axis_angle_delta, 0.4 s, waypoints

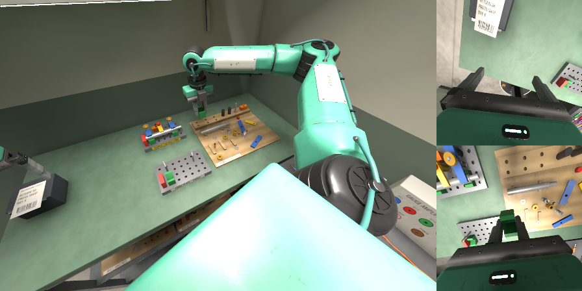R 580 -337 1055, 0 -1 -100, -20 -98 1, 28. L 566 238 1093, 0 0 -100, 0 -100 0, 110. Base. Head -40 48. Camera 116 -51 1439, 51 -43 -75, -64 -77 0

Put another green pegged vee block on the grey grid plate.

right position: -10.3 10.2 -1.7; rotation: 0.48 0.56 0.68 0.7; gripper: 0.1
left position: 0.0 0.0 0.0; rotation: -0.19 -0.98 0.01 0.1
base: 0.0 0.0 0.0
